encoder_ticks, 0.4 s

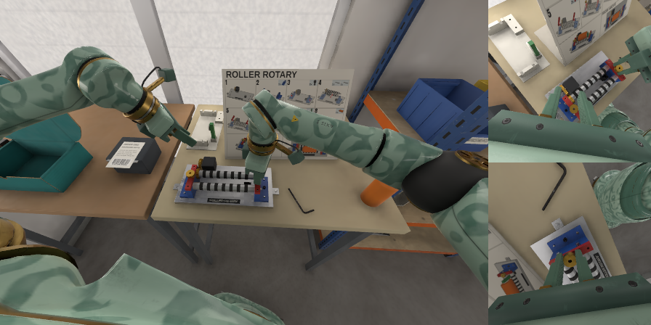R joints 89 -4 -86 80 -138 114 135, 444 90 82, 1 -1 -100, -100 -2 -1, 22. L joints 62 82 -46 133 -119 83 -8, 431 292 179, 41 -29 -87, -56 -83 1, 32. Torso joints 305. Base. Head 20 49. Camera 152 28 488, 61 23 -76, 35 -94 0
3057,2003,1064,2954,473,3340,3581,22,2752,2978,1530,3559,689,2995,1958,32,305,0,0,2048,2279,2608

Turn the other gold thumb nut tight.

3043,2004,1077,2960,446,3358,3698,0,2752,2978,1530,3559,688,2996,1958,32,305,0,0,2048,2278,2608
